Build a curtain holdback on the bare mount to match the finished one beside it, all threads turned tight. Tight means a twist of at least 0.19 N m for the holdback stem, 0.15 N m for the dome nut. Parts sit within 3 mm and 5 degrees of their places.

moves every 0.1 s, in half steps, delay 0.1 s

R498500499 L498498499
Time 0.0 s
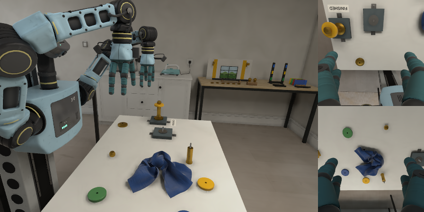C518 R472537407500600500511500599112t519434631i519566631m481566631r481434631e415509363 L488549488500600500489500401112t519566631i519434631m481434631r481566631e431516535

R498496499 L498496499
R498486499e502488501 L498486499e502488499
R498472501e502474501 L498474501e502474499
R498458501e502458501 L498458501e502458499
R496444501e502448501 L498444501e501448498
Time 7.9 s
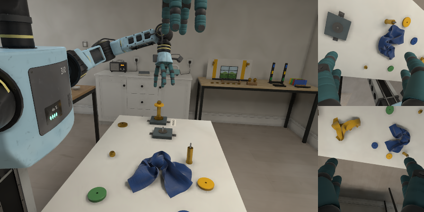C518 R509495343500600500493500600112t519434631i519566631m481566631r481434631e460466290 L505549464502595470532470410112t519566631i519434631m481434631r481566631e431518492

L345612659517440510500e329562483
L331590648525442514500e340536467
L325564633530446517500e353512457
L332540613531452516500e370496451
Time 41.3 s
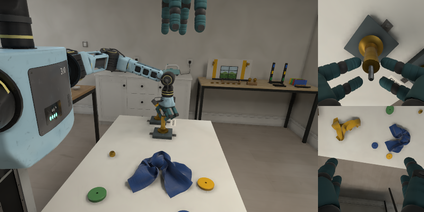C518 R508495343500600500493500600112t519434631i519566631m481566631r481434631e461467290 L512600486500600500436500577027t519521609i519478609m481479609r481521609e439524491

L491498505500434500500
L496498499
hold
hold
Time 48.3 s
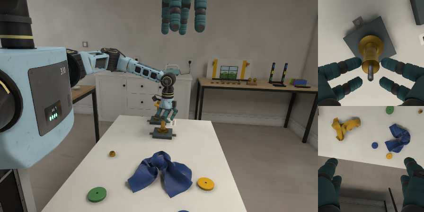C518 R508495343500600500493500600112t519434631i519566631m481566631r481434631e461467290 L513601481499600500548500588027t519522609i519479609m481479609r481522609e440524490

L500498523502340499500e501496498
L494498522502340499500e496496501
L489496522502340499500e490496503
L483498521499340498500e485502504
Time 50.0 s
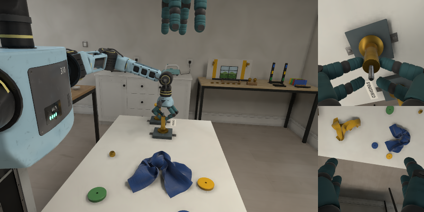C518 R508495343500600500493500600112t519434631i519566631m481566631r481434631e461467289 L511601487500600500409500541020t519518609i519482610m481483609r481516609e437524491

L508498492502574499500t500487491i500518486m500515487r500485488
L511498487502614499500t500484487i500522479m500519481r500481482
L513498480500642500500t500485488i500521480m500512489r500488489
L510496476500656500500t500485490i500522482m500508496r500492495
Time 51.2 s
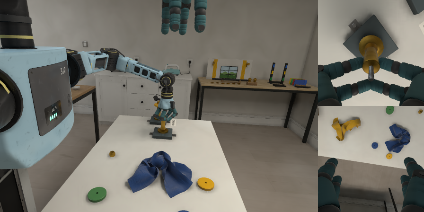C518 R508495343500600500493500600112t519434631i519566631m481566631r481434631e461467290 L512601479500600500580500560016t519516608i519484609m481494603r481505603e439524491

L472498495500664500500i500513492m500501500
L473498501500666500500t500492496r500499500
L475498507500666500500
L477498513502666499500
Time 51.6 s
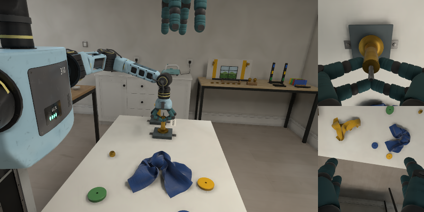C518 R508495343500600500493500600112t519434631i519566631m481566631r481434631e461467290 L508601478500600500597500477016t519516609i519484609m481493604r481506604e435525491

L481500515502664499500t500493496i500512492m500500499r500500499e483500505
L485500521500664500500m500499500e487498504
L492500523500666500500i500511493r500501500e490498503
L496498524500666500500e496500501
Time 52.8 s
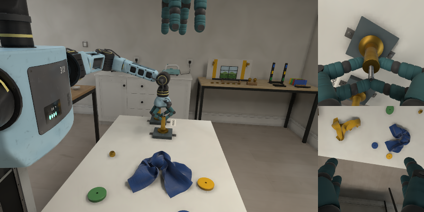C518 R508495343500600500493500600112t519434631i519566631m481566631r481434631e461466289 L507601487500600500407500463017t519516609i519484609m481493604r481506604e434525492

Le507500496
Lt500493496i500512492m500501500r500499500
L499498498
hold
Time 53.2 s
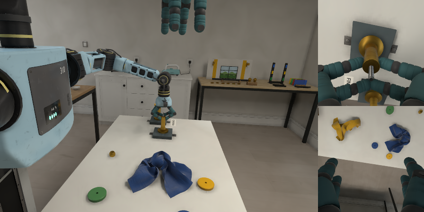C518 R508495343500600500493500600112t519434631i519566631m481566631r481434631e461467289 L508601487500600499400500493017t519516609i519484609m481493604r481506604e435525492

L498498499500496500500t500494497i500509495m500500499r500500499
L498498499500490500500t500498499i500503498m500500499r500500499
L495498497500480500500t500501500i500499500m500499500r500501500
L493500498502470499500t500503500i500497500m500497501r500503501
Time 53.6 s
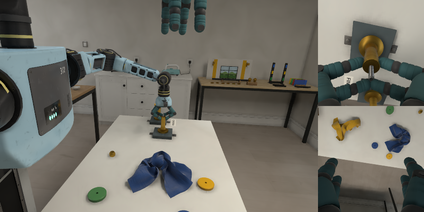C518 R508495343500600500493500600112t519434631i519566631m481566631r481434631e461467289 L508601487500600499400500492018t519517609i519483610m481492604r481507604e435525492

L491500496502456499500t500505500i500495500m500495501r500505501
L486500494500422500500t500506499i500494499m500490502r500511502
L480498489500384500500t500503499i500497499m500490503r500511503
L479498485500356500500t500499500i500500499m500492503r500509503
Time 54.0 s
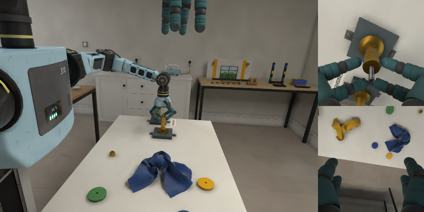C518 R509495343500600500493500600112t519434631i519566631m481566631r481434631e461467289 L507601487500600500407500463029t519523609i519478609m481485606r481514606e433525492

L480498481500342500500i500501500
L485498477500338500500m500497502
L489498474500336500500
Re502502501 L494498472500334500500r500501501e504494499
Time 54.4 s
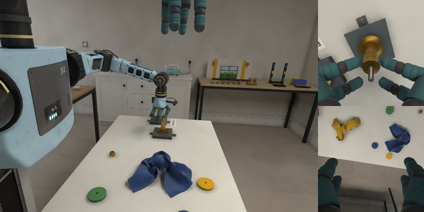C518 R508495343500600500493500600112t519434631i519566631m481566631r481434631e461467289 L505601484500600500465500406027t519521609i519478609m481479609r481521608e431526492

L500498471500334500500e510492499
L507496473500334500500e516492498
L512498474500334500500e520494497
L517498479500334500500e524494496
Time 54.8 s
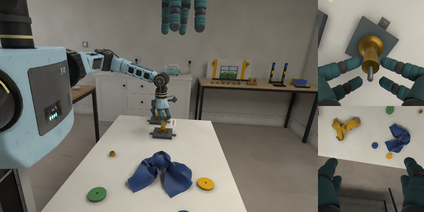C518 R508495343500600500493500600112t519434631i519566631m481566631r481434631e461467289 L505601480500600500551500414027t519521609i519478609m481479609r481521609e432525492

L520498484500334500500e528494494
L522498490500334500500e528494494
L524498496500334500500e527494493
L525498499502334499500e527492493
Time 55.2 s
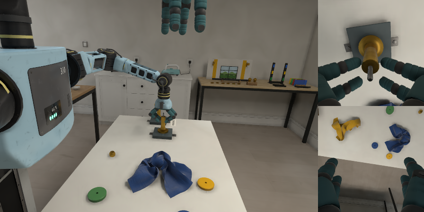C518 R508495343500600500493500600112t519434631i519566631m481566631r481434631e461467289 L508601478499600500597501475027t519521609i519478609m481479609r481521609e436525491

L522498504502334499500
L520498511502334499500
L516498514500342500500
L511498511499384498500
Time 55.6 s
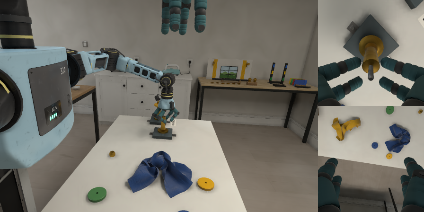C518 R508495343500600500493500600112t519434631i519566631m481566631r481434631e461467289 L512601479499600500573500569027t519521609i519478609m481479609r481521609e439524490

hold
hold
L498498501500490500500
hold
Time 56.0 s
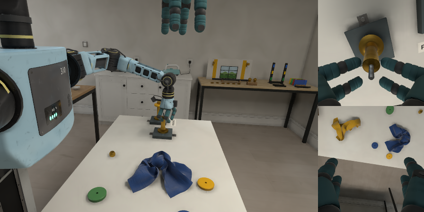C518 R508495343500600500493500600112t519434631i519566631m481566631r481434631e461467289 L513601481500600500541500591027t519521609i519478609m481479609r481521609e440524490

L498498499
hold
Lt500495500i500505500m500505500r500495500
L497498497502502499500
L497498497502504499500t500495500i500505500m500505500r500495500
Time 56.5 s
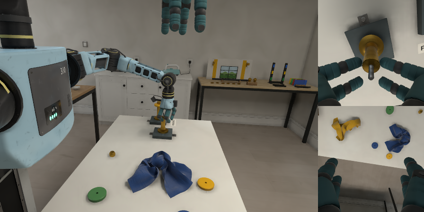C518 R508495343500600500493500600112t519434631i519566631m481566631r481434631e461467289 L513601481500600499540501592025t519520609i519479609m481480609r481520609e440524490

L497498497500508500500t500500499m500505500r500495500
L497498497500512500500t500494495i500509494m500508494r500492494
L496498495500522500500t500488490i500517486m500515487r500485487
L494498493500538500500t500484487i500522479m500518482r500482482
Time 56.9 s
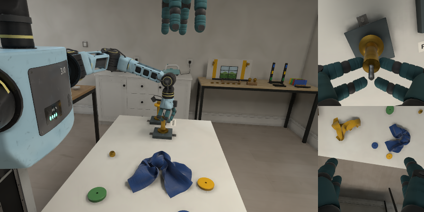C518 R508495343500600500493500600112t519434631i519566631m481566631r481434631e461467289 L513601481500600500543500590019t519518609i519483609m481487608r481513608e440524490

L490496488500572500500i500521481m500512489r500488489
L486496485500606500500t500485490i500521482m500508496r500492496
L479496485500632500500t500486491i500520484m500507498r500493498e490498501
L476496488500644500500t500487492i500519485r500494498e486496502
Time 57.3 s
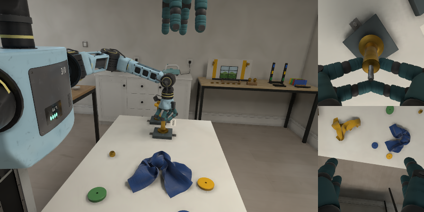C518 R509495343500600500493500600112t519434631i519566631m481566631r481434631e461467289 L512601479500600500569501572015t519516607i519484608m481495601r481505601e440524490

L475496490500648500500t500488492i500518486m500506496
L474496495500650500500t500489494i500517488m500504497r500495497
L473496501500652500500t500490495i500515490m500503498r500497498
L475498507500652500500t500491495i500514491m500501499r500498499
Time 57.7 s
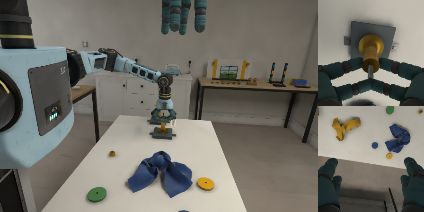C518 R508495343500600500493500600112t519434631i519566631m481566631r481434631e461467289 L508601478499600500600501492016t519516608i519483609m481495603r481506604e437524491

L476498511500652500500t500492495i500513491m500500499r500500499
L479498514499650498500t500493496i500511493m500499500r500501500
L484498517500640500500
L490498517500624500500t500494496
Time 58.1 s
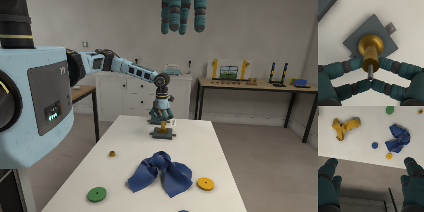C518 R508495343500600500493500600112t519434631i519566631m481566631r481434631e461467289 L505601479500600500562500422017t519516609i519483609m481493604r481507604e433525492

L493498512500588500500
Lt500493496m500501500
L498498501500522500500i500512492m500501499r500499499
Lt500492496m500502499
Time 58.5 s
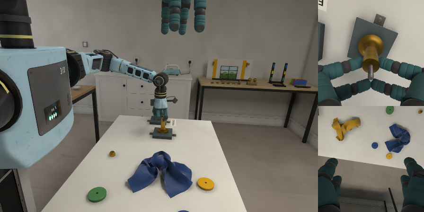C518 R508495343500600500493500600112t519434631i519566631m481566631r481434631e461467289 L504601482500600500521500402017t519516609i519483609m481493604r481507604e431526492

L499498498
hold
L499498498500502500500t500491494i500514489m500503498r500497498
L500498500500516500500t500487490i500521483m500509493r500491493
L499498502500530500500t500484487i500523478m500511489r500488489
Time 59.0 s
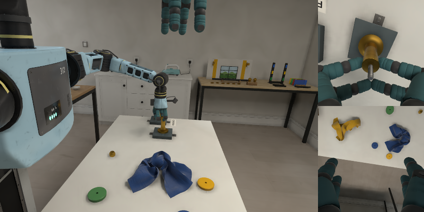C518 R508495343500600500493500600112t519434631i519566631m481566631r481434631e461467289 L504601482500600500519500402016t519516609i519483609m481494604r481507604e431526492

L499498504500542500500t500483488i500524478m500512490r500488490
L500498506500548500500
L500498506500552500500m500511491
L502498506500552500500
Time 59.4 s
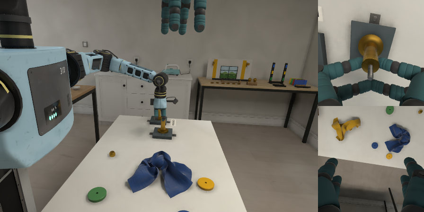C518 R508495343500600500493500600112t519434631i519566631m481566631r481434631e461467289 L504601482500600500504500400015t519515608i519484609m481495603r481505603e430526492

L502498506500548500500
L502498506500544500500
L503498503500542500500
L503498503500540500500
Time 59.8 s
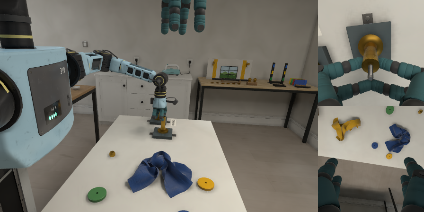C518 R508495343500600500493500600112t519434631i519566631m481566631r481434631e461467289 L504601484500600500475500403015t519515609i519484609m481495603r481505603e430526492

Re501500502 L503498503500540500500e506492498
L503498503500538500500
L502498501502532499500
L502498501502526499500
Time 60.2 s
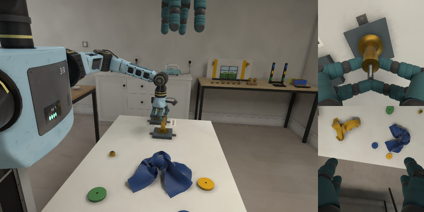C518 R508495343500600500493500600112t519434631i519566631m481566631r481434631e461467289 L504601485500600500457500409015t519515609i519484609m481495603r481505603e431526492

L497498497500494500500
hold
hold
hold
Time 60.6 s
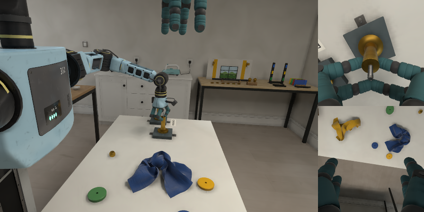C518 R508495343500600500493500600112t519434631i519566631m481566631r481434631e461467289 L504601485500600500452500412015t519515609i519483609m481495603r481505603e431526492

hold
L499498498500506500500
L500498500500512500500
L500498500500518500500
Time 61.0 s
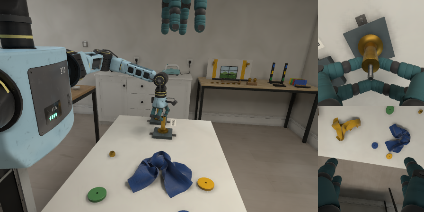C518 R508495343500600500493500600112t519434631i519566631m481566631r481434631e461467289 L504601485500600500454500411015t519515609i519484609m481495603r481505603e431526492

L500498500500518500500
L500498500500514500500
hold
hold
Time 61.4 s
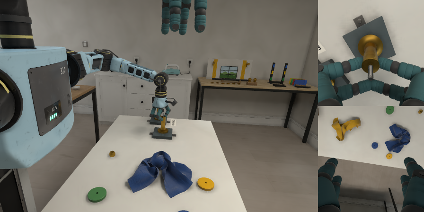C518 R508495343500600500493500600112t519434631i519566631m481566631r481434631e461467289 L504601485500600499447499415015t519515609i519484609m481495603r481505603e431526492

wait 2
Lt500491495i500514490m500506496r500494496
L499496498502502499500t500499500i500499500m500499500r500499500
L499494498t500502500i500498500m500498500r500502500
L499490498t500504499i500496499m500496499r500504499
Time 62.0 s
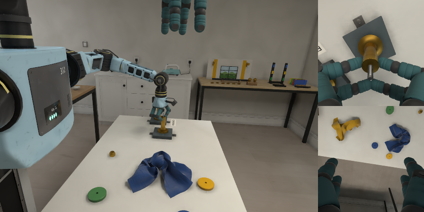C518 R508495343500600500493500600112t519434631i519566631m481566631r481434631e461467289 L505601485500600500446500416018t519516610i519482610m481494604r481506604e431526492

L499476496500502500500t500509500i500492501m500487502r500513502
L500456492t500522510i500479511m500476512r500524512
L507432473500498500500t500515508i500487508m500478512r500522512
L517416448500496500500t500508505m500484509r500516509
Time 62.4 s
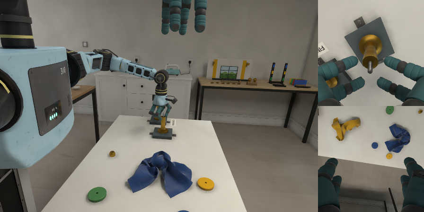C518 R508495343500600500493500600112t519434631i519566631m481566631r481434631e461467290 L505597485500600500445500416047t519532616i519469616m481478611r481522611e430525492

L532416412500492500500
L546430381500490500500m500496502r500504502
L555456360501488502500
L559478347500486500500t500499500e603470466
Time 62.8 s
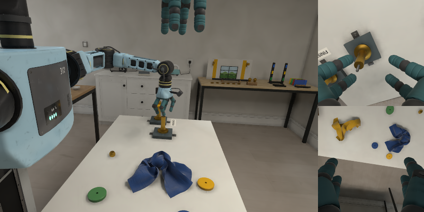C518 R508495343500600500493500600112t519434631i519566631m481566631r481434631e461467289 L510585472500600500449500414053t519535618i519466617m481467617r481533617e435523491

L558498343500486500500r500501500e613470452
L558512341500486500500
L558524343498488499500
L558532343498488499500
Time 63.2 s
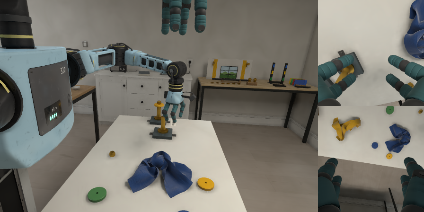C518 R508495343500600500493500600112t519434631i519566631m481566631r481434631e461467289 L520585448499600501455501411052t519534618i519466617m481466617r481534617e452518485

L559540345498488499500
L559546345498486499500
L557554347499486498500
L557558347499486498500e589526380
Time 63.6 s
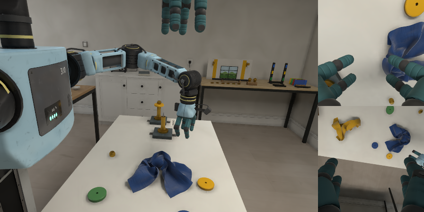C518 R509495343500600500493500600112t519434631i519566631m481566631r481434631e461467290 L530591424499600501462500408052t519534618i519466617m481466617r481534617e470518472

L557564352499486498500e580534370
L554568358499488496500
L548570373499488496500
L539568392499488496500
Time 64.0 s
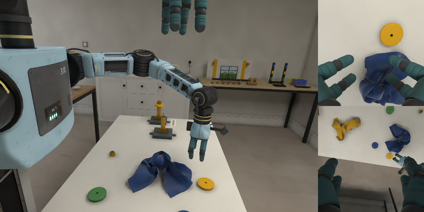C518 R509495343500600500493500600112t519434631i519566631m481566631r481434631e461467289 L539601401499600501468500405052t519534618i519465617m481466617r481534617e484523452

L528560422499488496500
L519550449499490496500
L510532475
L504518491
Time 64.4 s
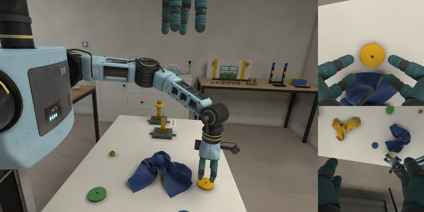C518 R509495343500600500493500600112t519434631i519566631m481566631r481434631e461467289 L544609389499600501474500403052t519534618i519465617m481466617r481534617e488530437

hold
hold
hold
hold
hold
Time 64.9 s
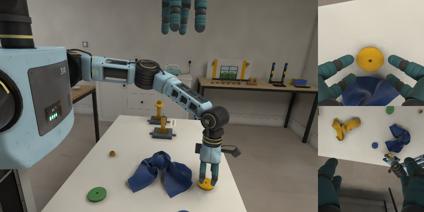C518 R508495343500600500493500600112t519434631i519566631m481566631r481434631e461467289 L544612388500600500475500403052t519534618i519465617m481466617r481534617e489532435

L498510501
L497524503498500501500
L497536503
L497540503
L497540503
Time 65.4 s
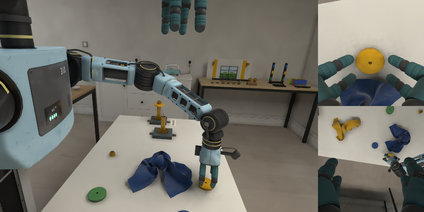C518 R508495343500600500493500600112t519434631i519566631m481566631r481434631e461467289 L544615388500600500475500403052t519534618i519465617m481466617r481534617e488534434

L498536501
L498526501
hold
hold
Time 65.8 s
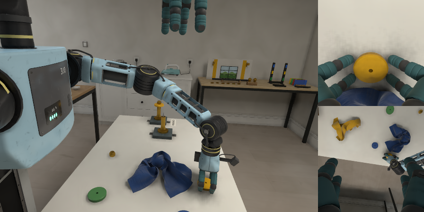C518 R508495343500600500493500600112t519434631i519566631m481566631r481434631e461467289 L544620388500600500475500403052t519534617i519466617m481466617r481534617e488537433

Lt500501500m500499500
hold
hold
Lt500494495i500507495m500506495r500494495
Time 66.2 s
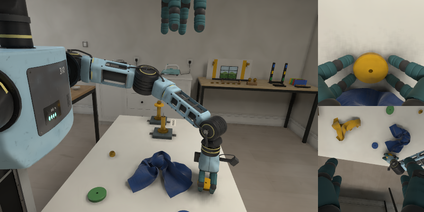C518 R508495343500600500493500600112t519434631i519566631m481566631r481434631e461467289 L544620388500600500475500403052t519534617i519466617m481466617r481534617e488537433

hold
Lt500495495m500505495r500495495
Lt500499500i500501500m500501500r500499500
Lt500497500i500505499m500505499r500495499
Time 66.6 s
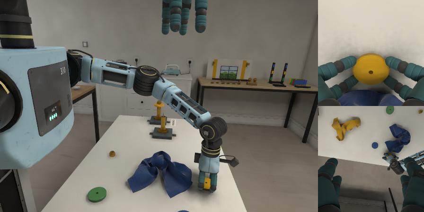C518 R509495343500600500493500600112t519434631i519566631m481566631r481434631e461467289 L544621389500600500475500403041t519529613i519471613m481471613r481529613e488537433

Lt500494498i500511497m500511497r500489497
Lt500491497i500514495m500514495r500486495
hold
L496496501
L496480501
